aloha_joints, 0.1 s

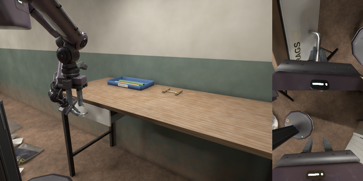R joints 63 49 -105 115 -60 -31 90, 314 -162 951, 3 5 -100, 86 -52 0, 36. L joints 42 11 -136 68 -39 -66 111, 287 194 748, 49 39 -78, -61 -49 -63, 12. Torso joints 945. Base. Camera 374 -869 1202, 28 92 -28, 96 -29 0
[0.730, 0.192, -2.369, 1.195, -0.673, -1.144, 1.938, 0.11, 1.091, 0.854, -1.825, 2.006, -1.050, -0.541, 1.577, 0.33, 0.945, 0.000, 0.000, 0.000]

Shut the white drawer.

[0.734, 0.193, -2.373, 1.185, -0.670, -1.142, 1.932, 0.00, 1.092, 0.850, -1.824, 2.002, -1.053, -0.539, 1.578, 0.33, 0.945, 0.000, 0.000, 0.000]
